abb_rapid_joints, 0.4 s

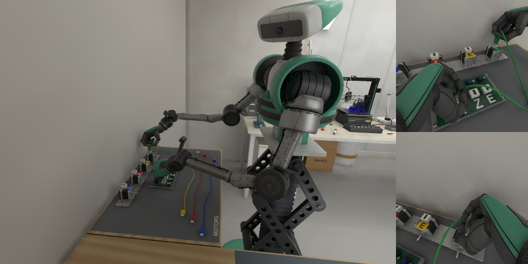R joints 34 13 -8 59 56 -55 -3, 626 -157 78, -1 63 -78, 100 4 2, 0, tips 18 36 106, 19 56 108, 6 43 74, -10 40 66, -22 39 59. L joints 11 15 -25 91 38 -45 26, 493 16 40, -2 -62 -78, -100 6 -2, 0, tips 18 -36 106, 19 -57 108, 7 -43 74, -10 -40 66, -22 -39 60. Torso joints 381. Base. Camera 269 892 562, 9 -94 -34, -99 -10 2
T_ROB_R: MoveAbsJ [34.3,13.5,-8.0,58.6,55.9,-54.6,-2.6], vmax, fine, tool0;
T_ROB_R: g_MoveTo 0.0;
T_ROB_R: Set_thumb [18.1,36.1,106.0];
T_ROB_R: Set_index [18.9,55.8,107.6];
T_ROB_R: Set_middle [6.5,43.4,73.8];
T_ROB_R: Set_ring [-9.8,40.2,65.7];
T_ROB_R: Set_little [-21.5,39.2,59.3];
T_ROB_L: MoveAbsJ [11.2,15.1,-25.4,90.8,38.0,-44.7,26.1], vmax, fine, tool0;
T_ROB_L: g_MoveTo 0.0;
T_ROB_L: Set_thumb [18.2,-36.0,106.0];
T_ROB_L: Set_index [18.9,-56.6,107.6];
T_ROB_L: Set_middle [6.7,-43.1,73.8];
T_ROB_L: Set_ring [-10.1,-40.2,66.0];
T_ROB_L: Set_little [-21.6,-39.4,59.6];
Set_torso [380.6];
Set_base [0.0,0.0,0.0];

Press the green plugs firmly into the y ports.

T_ROB_R: MoveAbsJ [35.1,13.0,-7.9,55.5,56.6,-53.5,-4.6], vmax, fine, tool0;
T_ROB_R: g_MoveTo 0.6;
T_ROB_R: Set_thumb [17.9,39.2,106.3];
T_ROB_R: Set_index [19.5,49.4,107.2];
T_ROB_R: Set_middle [6.4,43.7,73.8];
T_ROB_R: Set_ring [-9.9,40.3,64.9];
T_ROB_R: Set_little [-21.2,39.5,59.2];
T_ROB_L: MoveAbsJ [11.6,14.9,-25.7,88.7,38.8,-43.4,24.9], vmax, fine, tool0;
T_ROB_L: Set_thumb [17.6,-40.1,106.8];
T_ROB_L: Set_index [19.3,-50.1,107.9];
T_ROB_L: Set_middle [6.7,-43.4,73.4];
T_ROB_L: Set_ring [-10.1,-40.1,65.9];
T_ROB_L: Set_little [-21.4,-39.1,59.7];
Set_base [0.1,0.1,0.0];
